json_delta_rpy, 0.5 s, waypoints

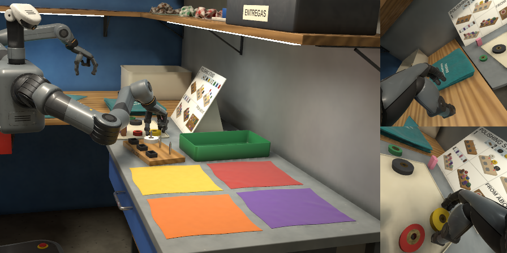R 592 -98 21, 0 0 -100, 90 43 0, 71, tips 17 3 124, 28 90 125, 6 91 125, -13 40 67. L 420 398 208, 1 0 -100, -100 -5 -1, 65, tips 17 -6 124, 27 -87 124, 6 -88 124, -13 -40 67. Base. Camera -193 -1966 549, 44 86 -24, 89 -44 5

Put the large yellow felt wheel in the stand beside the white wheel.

{"right": {"position": {"x": 1.0, "y": -0.3, "z": -1.1}, "rotation": {"roll": 0.0, "pitch": 0.1, "yaw": -0.1}, "grip": 0.66, "thumb": {"thumb_x": 0.0, "thumb_y": 5.0, "thumb_z": 0.0}, "index": {"index_x": -1.0, "index_y": -6.0, "index_z": 0.0}, "middle": {"middle_x": 0.0, "middle_y": -5.0, "middle_z": 0.0}, "ring": {"ring_x": 0.0, "ring_y": 0.0, "ring_z": 0.1}}, "left": {"position": {"x": 0.4, "y": 0.0, "z": -0.2}, "thumb": {"thumb_x": -0.1, "thumb_y": -0.2, "thumb_z": 0.0}, "index": {"index_x": 0.3, "index_y": -0.1, "index_z": 0.0}, "middle": {"middle_x": 0.0, "middle_y": -0.2, "middle_z": 0.0}, "ring": {"ring_x": -0.1, "ring_y": 0.4, "ring_z": -0.1}}}
